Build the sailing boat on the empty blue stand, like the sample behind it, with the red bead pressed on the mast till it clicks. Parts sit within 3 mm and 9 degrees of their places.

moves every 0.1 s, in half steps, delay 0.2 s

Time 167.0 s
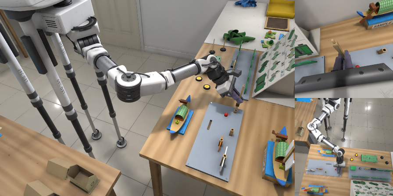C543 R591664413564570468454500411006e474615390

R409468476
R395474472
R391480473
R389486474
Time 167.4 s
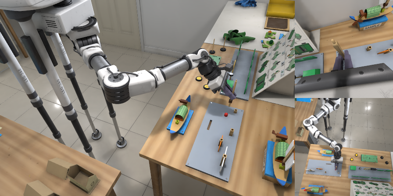C543 R578656410564569468454500411006e463611384

R389490472
R389492472
R389492472
R389494472
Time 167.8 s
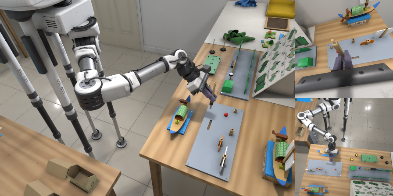C543 R552652404564569467455500411006e435608375

R391498473
R404504475
R423510480
R452522488
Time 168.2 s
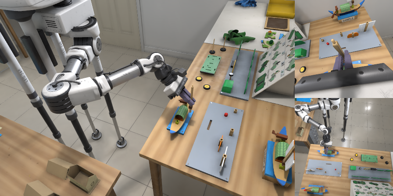C543 R532651399564569467454500411006e416608374

R479532494
R496534499
R500526500
R500514500
